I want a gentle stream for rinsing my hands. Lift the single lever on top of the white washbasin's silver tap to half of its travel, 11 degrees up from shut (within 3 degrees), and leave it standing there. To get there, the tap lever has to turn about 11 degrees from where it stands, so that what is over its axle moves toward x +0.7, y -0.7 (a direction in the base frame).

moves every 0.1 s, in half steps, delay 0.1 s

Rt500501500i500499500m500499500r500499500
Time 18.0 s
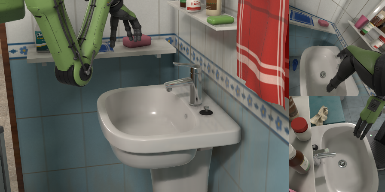C518 R477583658500600500555500583096t515488623i521606624m504606625r487607622e443592599

R505504502498496496500t500509501i500491501m500491500r500491500
R512508508499492492500t500512501i500487501m500488500r500488500
R521514513498486486500t500515501i500486501m500488500r500488500
R530520518497478477500t500512500i500489500m500488500r500488500
R535524520495474474500t500506500i500497500m500498500r500493500
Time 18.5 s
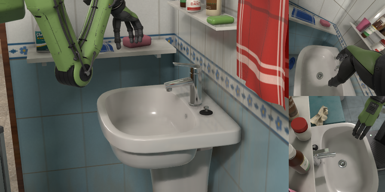C518 R482586661512599498546496589071t515504624i521589626m504591625r488591622e443592597

R537526519495476474500t501520499i500489500m500494500r500495500
R536526517494476472500t500504500i500499500m500499500
R534524518496476471500t501516498i500491499m500493499
R534522518496476471500t499492500i500503500m500498500r500499500
R535524515494478472500i500503500
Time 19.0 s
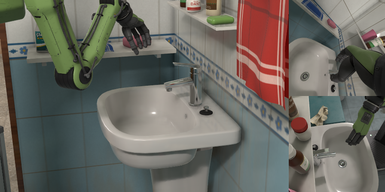C518 R493592666537593499522492597049t516519624i521581625m504585625r488587622e443593593

R535526515494478472500
R533524516494478472500
R533524516493478470500
R532524514492480471500
R529522511492482473500
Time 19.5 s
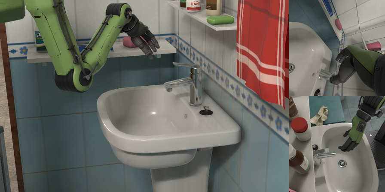C518 R503599670561579503500496600062t514509624i521585626m504586625r488586622e444594590

R526518510494484476500
R519514509496488480500
R513510505496492486500
R508506503499494492500
hold
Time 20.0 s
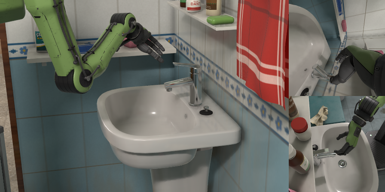C518 R509602672572569507489501599062t514509624i521585626m504586625r488586622e444594588

hold
R500500500500500500500i500499500
Ri500486500
Ri502492502
Ri501483498
Ri500483497
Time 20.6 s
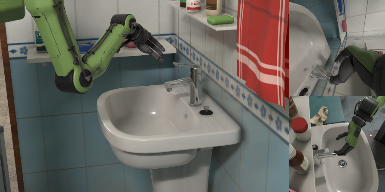C518 R509602672573568507489501599057t514508624i522576627m504586625r488586622e444594588

Ri499483496
Ri499485495
Ri499486495
Ri499487495
Ri499490496
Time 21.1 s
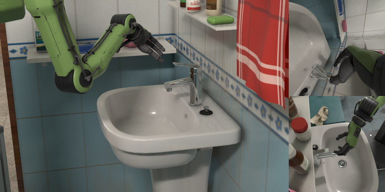C518 R509602672572568507489501599044t515508624i521550619m504586625r488586622e444594588

hold
hold
R508514503
R516528506500502500500
R526538510
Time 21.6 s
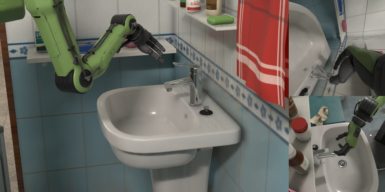C518 R510604673573568507490501599040t515508624i520542616m504586625r488586622e445594588

R536542513499502498500
R543536514499504498500
R545524513500504500500
R545514513501504497500
R542506510501504497500
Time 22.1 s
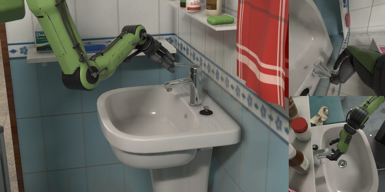C518 R521613676573568504493501600040t515508624i520542616m504586625r488586622e452592591

R529496507
R515490504500502500500
R507486501500502500500
R504482500i500499499
R504482500
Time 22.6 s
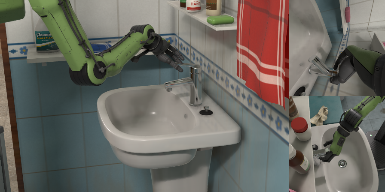C518 R527611677574567503496501600040t515508624i520542616m504586625r488586622e455590593

R504486500i500498499
R504490500i500498499
R503492501500500500500i500497499
R500498500
R497502499
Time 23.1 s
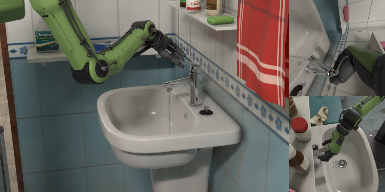C518 R528608678574567502496501600039t515508624i521540616m504586625r488586622e456589593

R497504499i500500499
Ri500501500
Ri500502501
hold
hold
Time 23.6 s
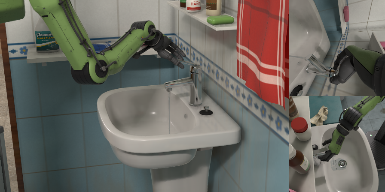C518 R528609678574567502496501600040t515508624i520540615m504586625r488586622e456589593

hold
hold
hold
hold
hold
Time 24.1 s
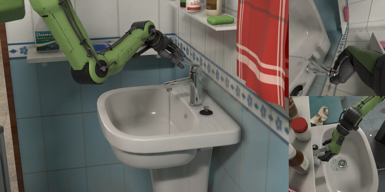C518 R528609678574567502496501600040t515508624i520541616m504586625r488586622e456589593

hold
hold
hold
hold
hold
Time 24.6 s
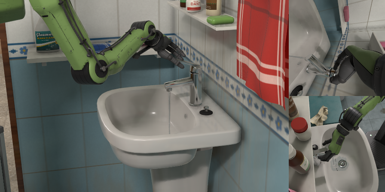C518 R528609678574567502496501600040t515508624i520541616m504586625r488586622e456589593

hold
hold
hold
hold
hold
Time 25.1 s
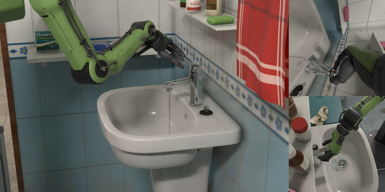C518 R528609678574567502496501600040t515508624i520541616m504586625r488586622e456589593

hold
hold
hold
hold
hold
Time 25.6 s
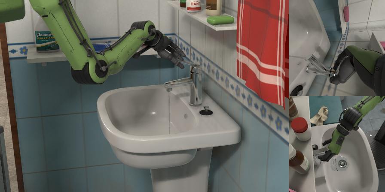C518 R528609678574567502496501600040t515508624i520541616m504586625r488586622e456589593

hold
hold
hold
hold
hold
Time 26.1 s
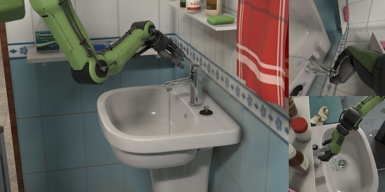C518 R528609678574567502496501600040t515508624i520541616m504586625r488586622e456589593

hold
hold
hold
hold
hold
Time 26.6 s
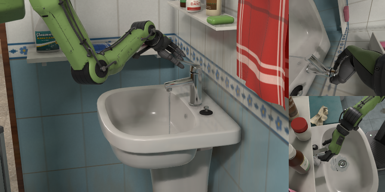C518 R528609678574567502496501600040t515508624i520541616m504586625r488586622e456589593

hold
hold
hold
hold
hold
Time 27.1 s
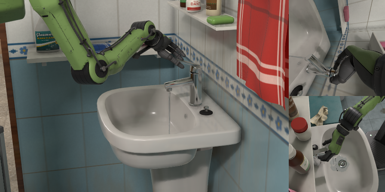C518 R528609678574567502496501600040t515508624i520541616m504586625r488586622e456589593

hold
hold
hold
hold
R491502500i501534510
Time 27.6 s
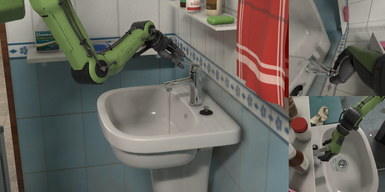C518 R528609678574567502496501600040t515508624i520541616m504586625r488586622e456589593

R478504499501498502500t500491500i502546511m500508500r500508500
R462498497501496502500t500487500i500549506m500513500r500513500
R448486490501494502500i499529500
R433470477499494503500
R428456464499494503500
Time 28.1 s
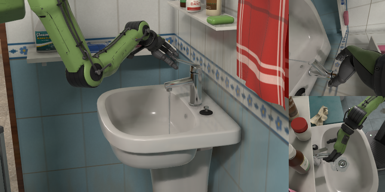C518 R518607676573568505493500600086t515496624i521596626m504598625r488598622e449593590

R433444453500496500500
R442440447500498500500
R457446451
R470458461
R486476478
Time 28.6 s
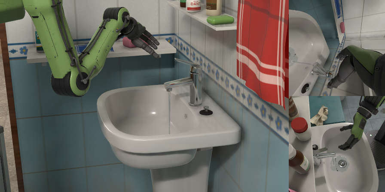C518 R502593664573568507490500599088t515495624i521598626m504598625r488599622e442595582

hold
hold
hold
R500500500
hold
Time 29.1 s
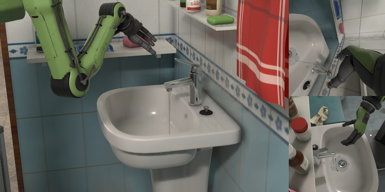C518 R501591662573568507490501599088t515495624i521598626m504598625r488599622e442595582

hold
hold
hold
hold
hold
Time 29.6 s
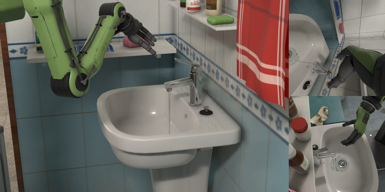C518 R501591662573568507490501599088t515495624i521598626m504598625r488599622e442595582

hold
hold
hold
hold
hold
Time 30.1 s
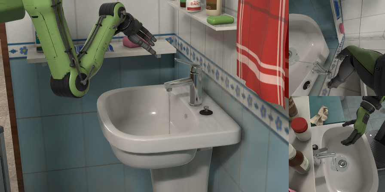C518 R501591662573568507490501599088t515495624i521598626m504598625r488599622e442595582

hold
hold
hold
hold
hold
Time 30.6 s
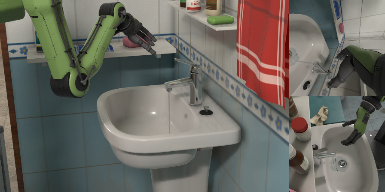C518 R501591662573568507490501599088t515495624i521598626m504598625r488599622e442595582

done
